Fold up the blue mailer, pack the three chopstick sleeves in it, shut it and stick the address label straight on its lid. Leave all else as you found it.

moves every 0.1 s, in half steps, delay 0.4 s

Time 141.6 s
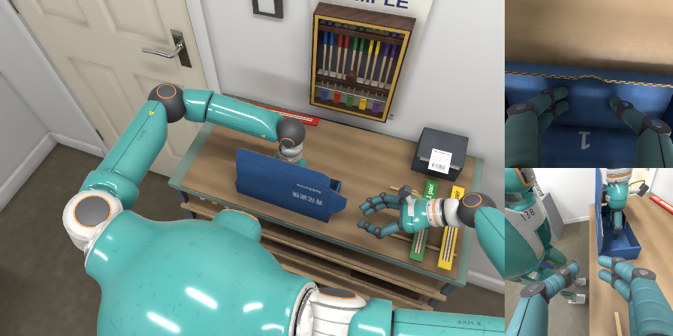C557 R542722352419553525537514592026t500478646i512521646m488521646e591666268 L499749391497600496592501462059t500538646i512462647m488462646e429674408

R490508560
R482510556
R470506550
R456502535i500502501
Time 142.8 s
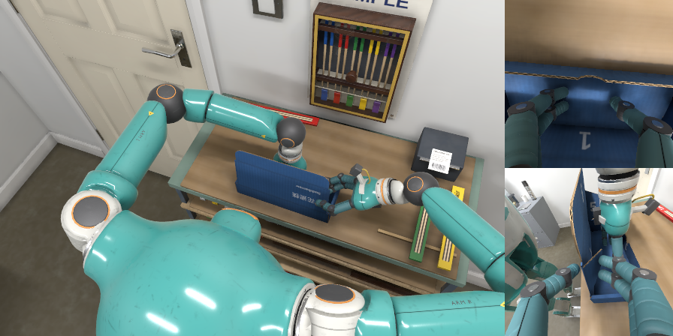C557 R519723368419552527540515590027t500478646i512522647m488521646e593677284 L499749391497600496592501462060t500539645i512463646m488462646e429674408

R500502503m500495500
R498502504502500499500t500505500 Lt500502501
R497500502t500505500m500495500
R498500501t500505500m500495500
Rt500505500m500495500
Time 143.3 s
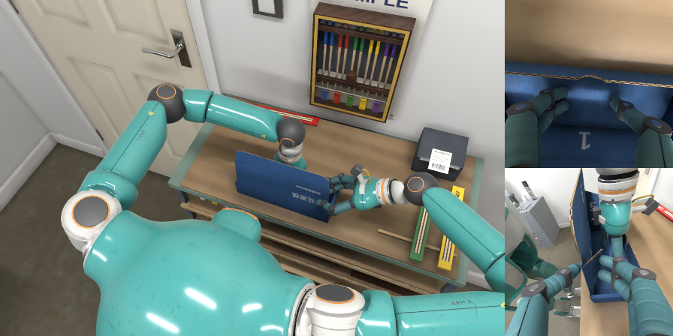C557 R519723368419552527540515590024t500480646i512523647m488520646e593677284 L499749391497600496592501462060t500539645i512462646m488462646e429674408

R500502503502500499500t500505500m500499500
R497502502t500503499i500498500m500498499
R497502502503500500500t500506497i500494499m500494498
R497500502t500509495i500491497m500490496 Li500504502
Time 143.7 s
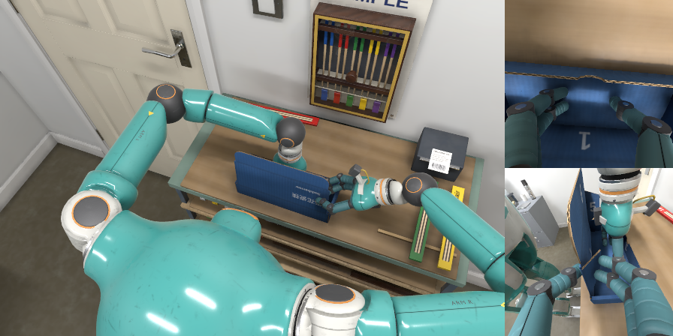C557 R519723368420553528540514591015t500486646i512522647m488515647e593677284 L499749391498600496592500462059t500539646i512462646m488462646e429674408

R497500502t500510495i500491497m500489496 Lt500502500
R498500501502500499500t500509496i500493498m500490496
R500500503m500491497
Rt500503499i500499500m500493498
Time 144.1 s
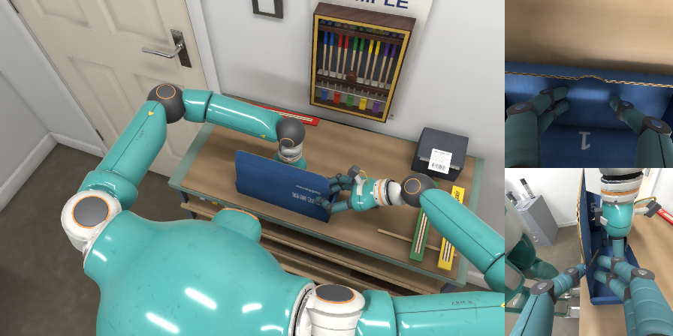C557 R518723368420552529540512591009t500490645i512519646m488513646e593677284 L499749391498600496592500462059t500539646i512462646m488462646e429674408

hold
Rt500504498i500498499m500493497
Rt500506498i500497499m500492497
Rt500505498m500493497
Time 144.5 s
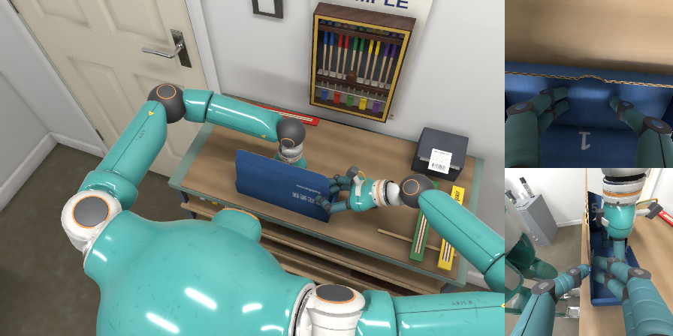C557 R517723368420553529540511591002t500493643i512513645m488511646e593677284 L499749391497600496592501462059t500539645i512462646m488462646e429674408

R504502502t500502500i500499500m500498500
R510502503t500499500i500501500m500501500
R514502502t500498500i500503500m500502500
R516502501t500497499i500504500m500503499
R514502502t500496499i500504500m500505500
R517502500t500488501i500509501m500508501 Lt500501501
R537502493t500487501i500510501m500507501
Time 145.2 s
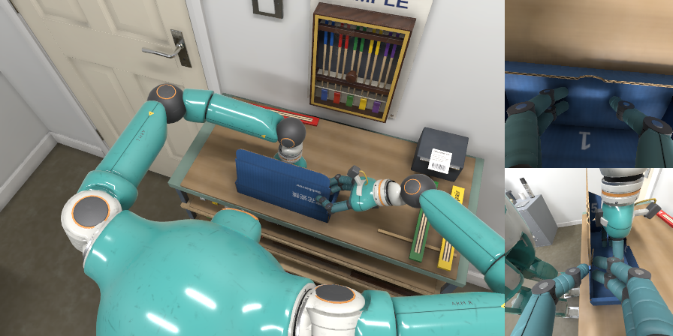C557 R518723368420553529540511591004t500492644i512514645m488511646e593677284 L499749391497600496592501462060t500539645i512462646m488462646e429674408

R558502484i500509501
R574502482t500497501i500503501e500478470
R575500487i500497501
R546500495i500494500m500501500
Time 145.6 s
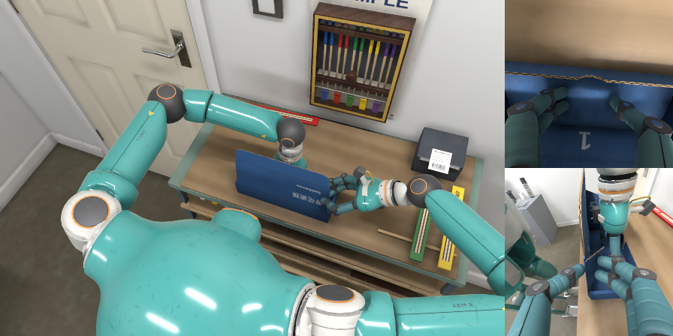C557 R521723368420553529540511591015t500486644i512520645m488516646e593677282 L499749391497600496592501462060t500539645i512462646m488462646e429674408

Ri500494500
R501502502
hold
hold
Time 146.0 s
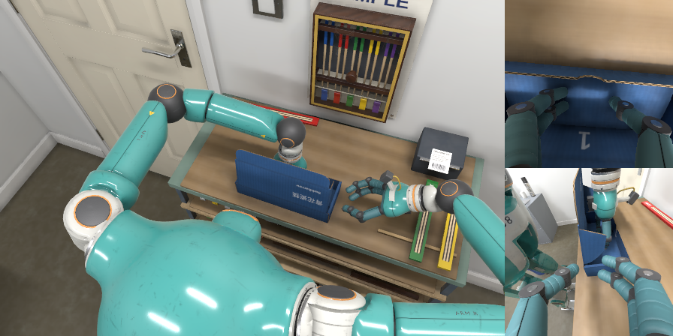C557 R537723364420553529541511591029t500477645i512526647m488521647e593673276 L499749391497600496592501462059t500538646i512462647m488462646e429675409

Lt500502500
hold
R502504503
hold
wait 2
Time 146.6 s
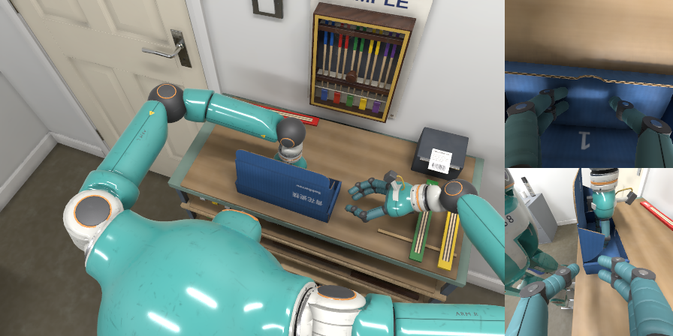C557 R537723364420553529540511591026t500478646i512521647m488521647e593672275 L499749391497600496592501462059t500539646i512462647m488462646e429674409

R509502526499498488500 L500486503
R519502548498498477500 L501448504
R521500559497498470500 L502414506t500499500i500501500
R519502556497500470500 L501412502t500499500i500498499
R518502554497500470500 L500448500
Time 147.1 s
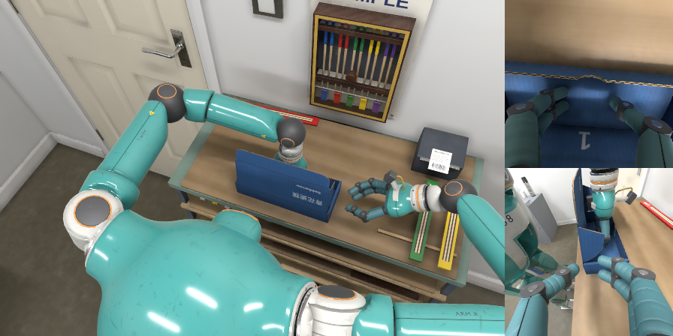C557 R537723364420553529540511591026t500478646i512521647m488521647e593673276 L499749391497600496592501462059t500539645i512462647m488462646e429674409

R520504550497500472500 L500486500i500497499
R512504533498500484500
R504504512
hold
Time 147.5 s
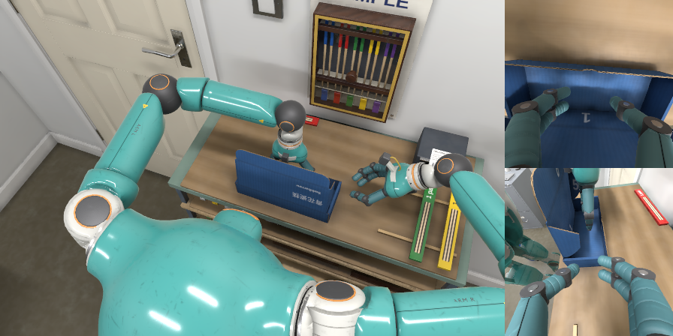C557 R541723376432568527541504591026t500478646i512521647m488521647e593674286 L500734392498600495592500462059t500539646i512465648m488462646e428666409

hold
hold
R500502500
R499502498
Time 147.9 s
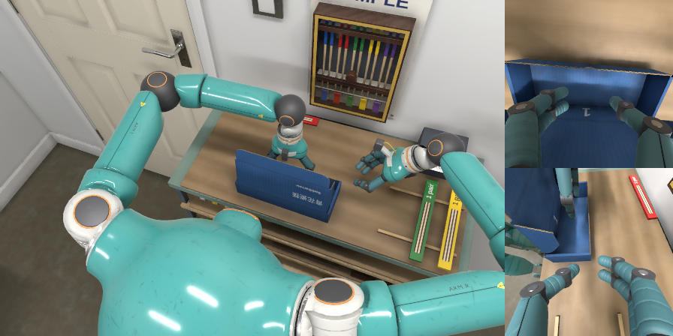C557 R544724383441576526541500591026t500478646i512521647m488521647e593674294 L500732392498600494592500462060t500539646i512462647m488462646e427665409

R498502497 L500504500
Re500492500
hold
hold
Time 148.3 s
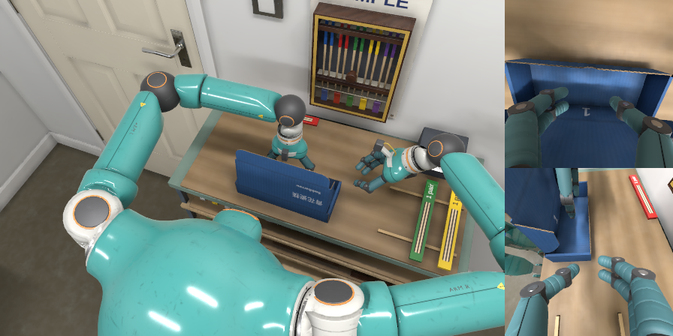C557 R544724383441576526541500591026t500478646i512521647m488521647e593674294 L500732392498600494592500462060t500539646i512462647m488462646e427665409

hold
R500498500 L500498500
R500496500e504504499 L500496500e500498507
R500498500502500499500e507510500 Le502508516
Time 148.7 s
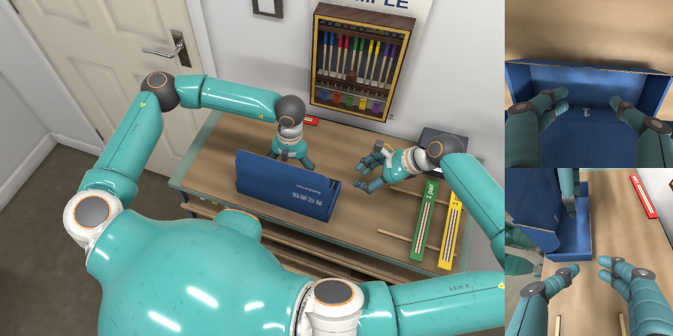C557 R544724382441576526541500591026t500478646i512521647m488521647e593673293 L500733392498600494592500462060t500539646i512462647m488462646e427666409

Re510516500 Le502522523
R501498502e508514501 L500498500e503520520
R500500500500500500500e507514502 L499500498e502518516
R500500500e504510502 L500500500e502512509
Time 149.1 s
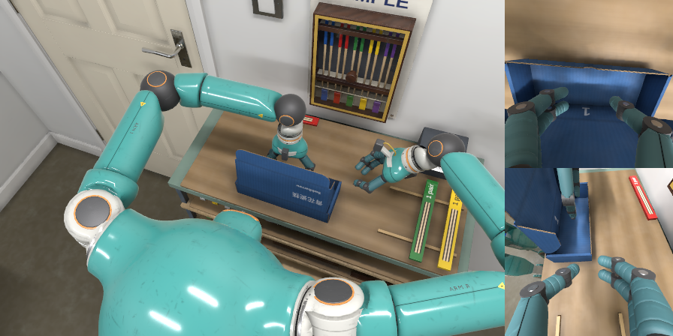C557 R544724382441576526541500591026t500478646i512521647m488521647e593673293 L500732392498600494592500461060t500539646i512462647m488462646e428665409

R499500498 L500500500
R500498500
hold
hold
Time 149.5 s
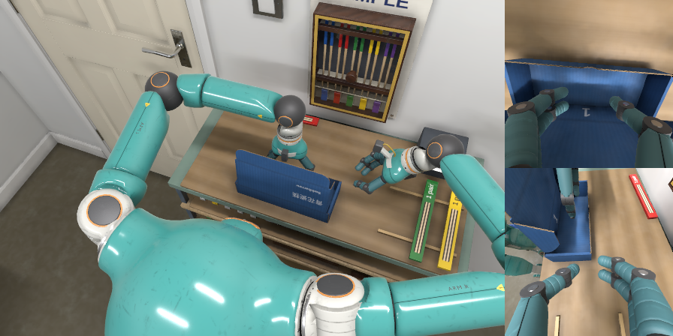C557 R544724382441577526541499591026t500478646i512521647m488521647e595676293 L500733392498600494592499462060t500539646i512462647m488462646e428670414

hold
R523508491503476490500t500494500i500506500m500506500 L482502543500512500500t500506500i500494500m500494500
R547512483508452477500t500491500i500509500m500509500 L466502585500522500500t500514500i500486500m500485500
R555512479510442473500 L459502603499524498500t500521500i500478500m500478500
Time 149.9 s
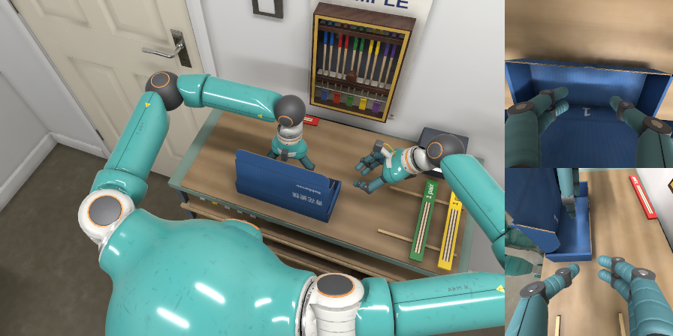C557 R544724382441577527541499591026t500478646i512521647m488521647e595677293 L499732392498600494592500462060t500539646i512462647m488462646e428670414

R555514479510442473500t500496500m500504500 L459500603502526499500t500520500i500479500m500479500
R553514478510442473500 L459500600502528499500
R553514478510444473500 L464502599502530499500t500507499i500494499
R553514478511444474500 L468504598502540499500
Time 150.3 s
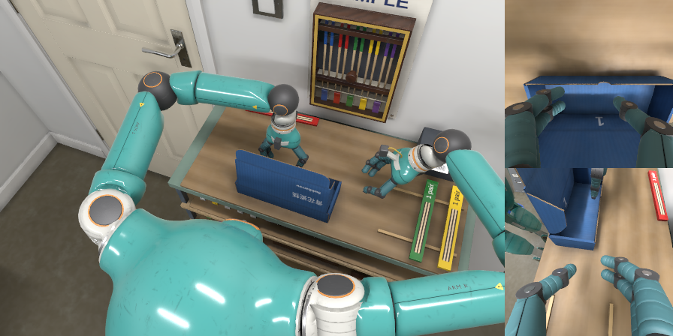C557 R551726379445582517518492598039t500471646i512527647m488527647e595678295 L495733404498600494588499452078t500548646i512453647m488453647e423671415

R552514476510442473500e500492500 L475506593502550499500
R552514476510442473500e499486496 L490506574502560499500
R552512476510444473500 L504508552502566496500
R554512475510444473500 L513508538502568496500
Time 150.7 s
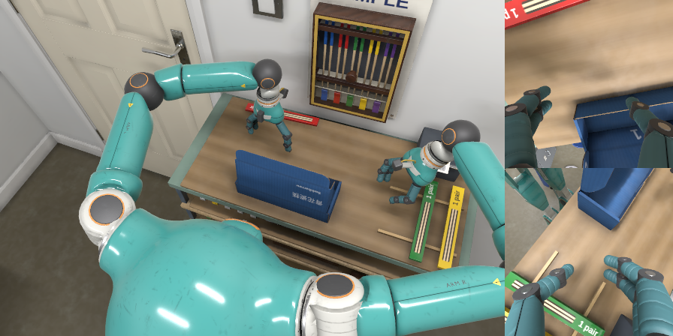C557 R563729374459591503473485595043t500469646i512530647m488529647e595678298 L487733426498600496575499434111t500565646i512436647m488437647e414672417

R552516476510442473500 L515516531503568498500
R552514476511442474500 L517512532503568498500
R548512477509448476500 L515510534503568498500
R529508486505468484500 L514510532502568496500
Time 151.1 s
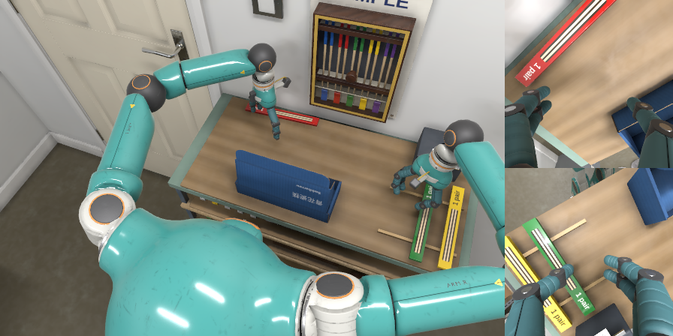C557 R573731370476597497438487577043t500469646i512530647m488529647e595676297 L485733440498600497544498410112t500565645i512436646m488436647e415674417

L514510529500564497500
R500500500500498500500 L510506520502540499500
R500500500
L500500500
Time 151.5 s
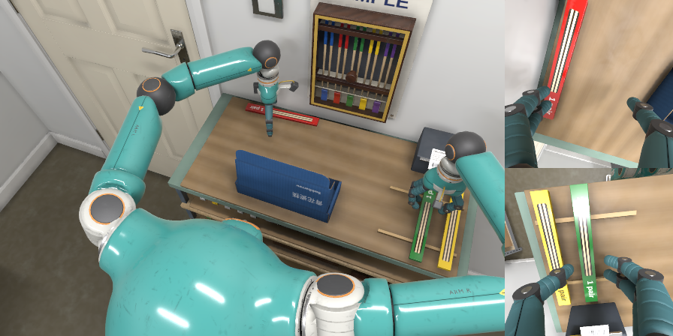C557 R585734364497600499410497544043t500469646i512530647m488529647e595674291 L488736447499600500494500400112t500565645i512436646m488436647e420676416

L499500498500500500500
hold
hold
hold
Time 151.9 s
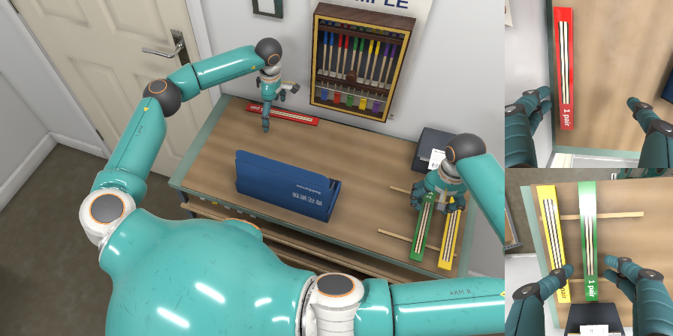C557 R586735364499600500408499539043t500469646i512530647m488529647e595673290 L490737451500600501465501406112t500565645i512436646m488436647e424677416

hold
hold
R500498500 L500498500
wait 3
L502528506
L504554512500502500500
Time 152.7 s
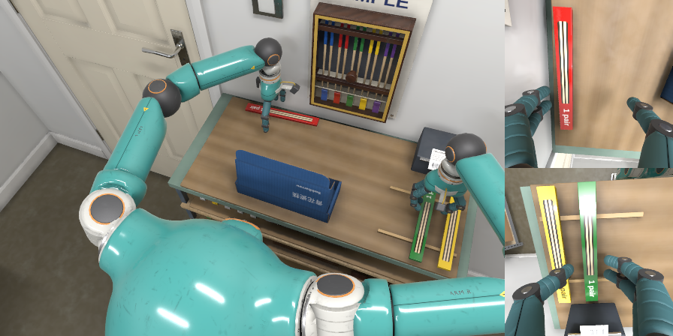C557 R586735364499600499408499539043t500469646i512530647m488529647e595673290 L490737451500600500465500406112t500565645i512436646m488436647e424677416

L504554512
L503538510
R500500500 L502530506
L501526504
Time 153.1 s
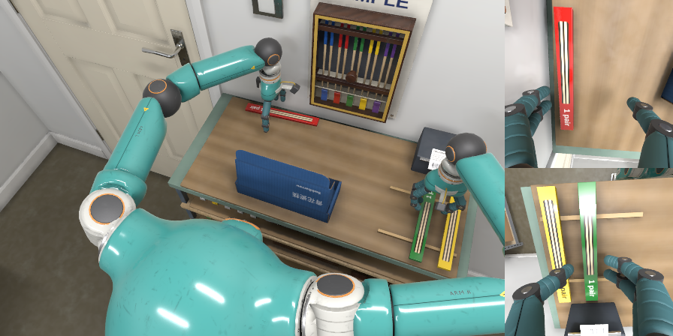C557 R586734364499600500408499539043t500469646i512530647m488529647e595673290 L490739452500600501465501406112t500565645i512436646m488436647e424678416

L502516503
L501506502
Lt500499501
hold
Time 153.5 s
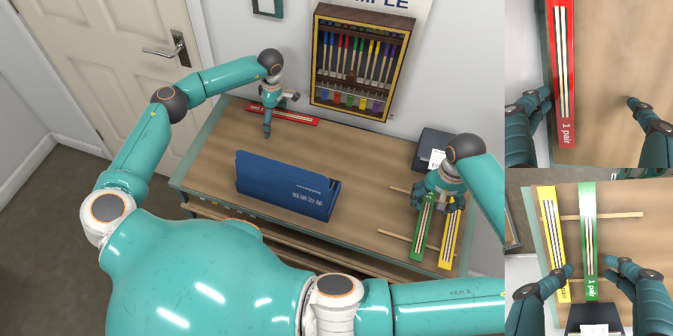C557 R586734364499600499408499539043t500469646i512530647m488529647e595673290 L491749454500600500464500407112t500565645i512436646m488436647e427684415

Lt500493501i500505500m500504500
L500500500t500487500i500512500m500512500
L500498500i500513500
Lt500490500i500501500m500501500
Lt500494500m500496500
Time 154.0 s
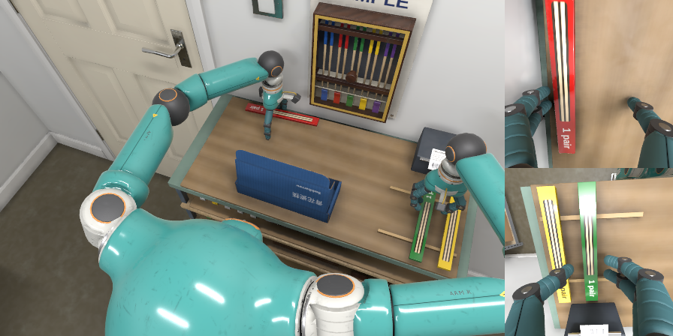C557 R586734364499600499408499539043t500469646i512530647m488529647e595673290 L491750454500600500464500407113t500566645i512436646m488436647e428685415

Lt500495500
Lt500494500
Lt500492500
Lt500492500
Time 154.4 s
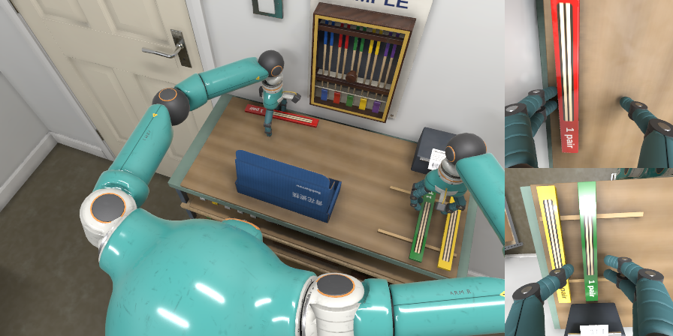C557 R586735364499600499408499539043t500469646i512530647m488529647e595674290 L491750454500600500464500407093t500554645i512445646m488444647e428684415

hold
hold
hold
Lt500498500
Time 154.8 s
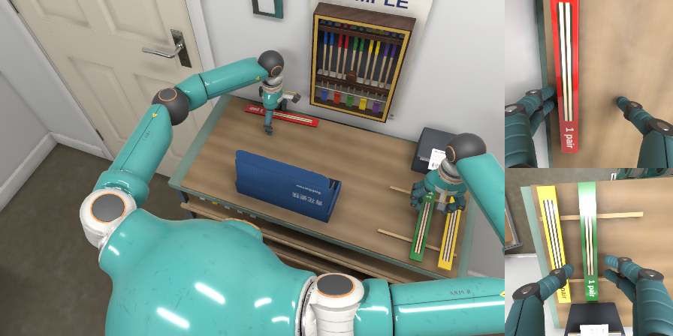C557 R586734364499600499408499539043t500469646i512530647m488529647e595673290 L491750454500600500464500407090t500548645i512442646m488440647e427684415

L500500500t500498500
Lt500504501i500505501m500505501
Lt500492500i500515501m500515501
Lt500480497i500524500m500524501
Lt500474495i500524499m500524500
Lt500479495i500520498m500520498
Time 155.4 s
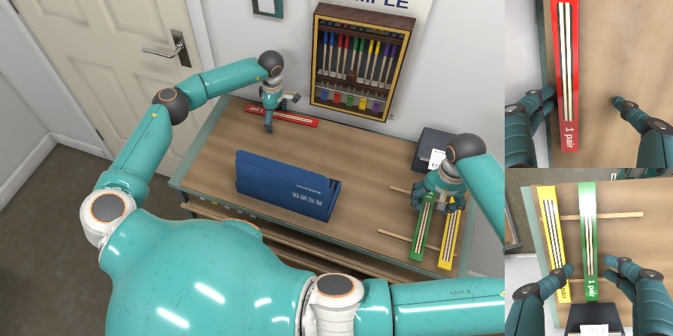C557 R586734364499600499408499539043t500469646i512530647m488529647e595673290 L491750454500600500464500407085t500543645i512442646m488440647e427684415

Lt500476492i500525494m500527494
Lt500481494i500523494m500524494
L500502500t500488498i500515497m500515497
L500506500t500495500i500507499m500506499
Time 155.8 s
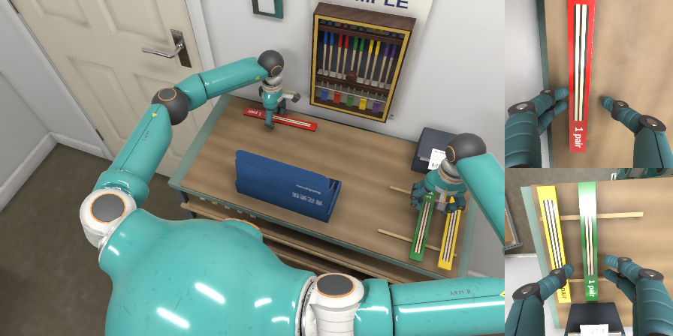C557 R586734364499600499408499539043t500469646i512530647m488529647e595673290 L491750454500600501464501407049t500527643i512462647m488459648e427684415

L500510500t500497500i500503500m500502500
L500512500
Lt500495499i500506499m500505499
hold
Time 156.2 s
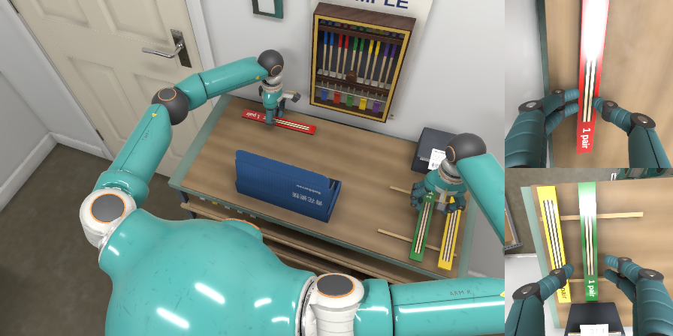C557 R586734364499600500408499539043t500469646i512530647m488529647e595673290 L491749454500600501464501407017t500513641i512479644m488478645e427684415

hold
hold
hold
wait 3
L500500500
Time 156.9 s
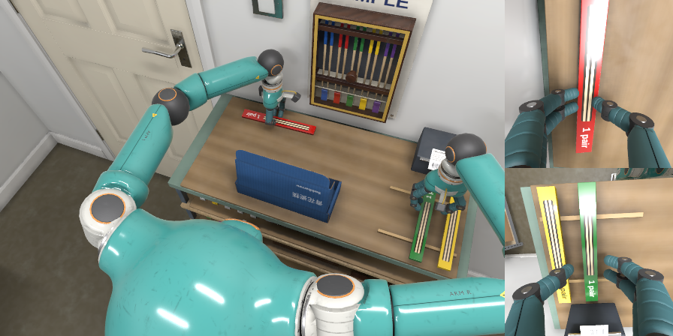C557 R586735364499600499408499539043t500469646i512530647m488529647e595674290 L491749454500600500464500407018t500512642i512478645m488477645e428684415

L500490500
L500490500t500494499i500508499m500507499
Lt500492498
L500498500t500491497
Lt500490496i500507499
Lt500492497i500505499m500504499
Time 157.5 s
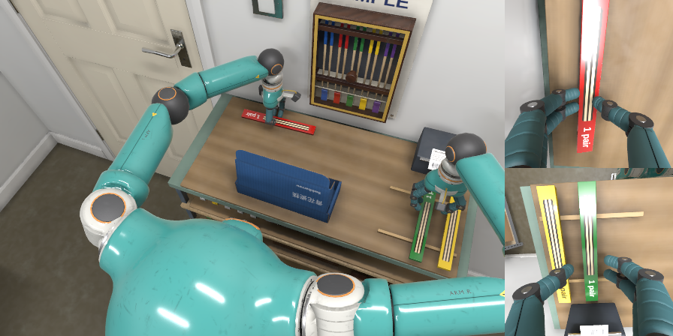C557 R586735364499600499408499539043t500469646i512530647m488529647e595674290 L491748454500600500464500407017t500514643i512479645m488479645e427684415

L499498498t500498499i500502499m500502499
L499494496t500501500i500499500m500499500
L498492494t500503500i500498500m500498500
L498494494t500504500i500496500m500496500
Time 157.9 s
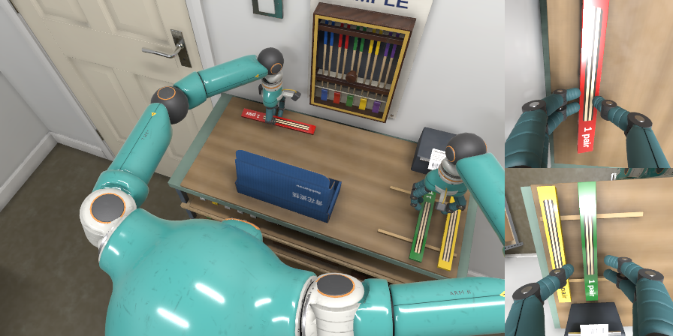C557 R586734364499600500408499539043t500469646i512530647m488529647e595673290 L491748454500600500464500407016t500513644i512480646m488480645e427683415

Lt500507500i500494500m500494500
Lt500514501i500490500m500490501
Lt500513501i500493500m500493501
Li500496501m500496501
